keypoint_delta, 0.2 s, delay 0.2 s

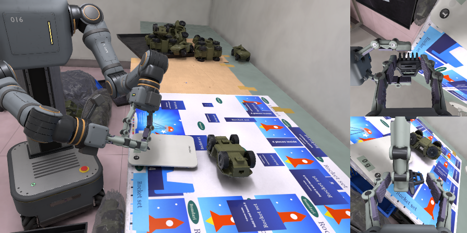R -74 422 557, 79 47 40, 60 -43 -68, 76. L -74 422 575, -16 78 -61, 78 48 40, 51. Camera 1171, 4 50 86, 100 -9 0

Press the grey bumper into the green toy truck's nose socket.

R500499499530478466469523535 L500500500492495496507504504
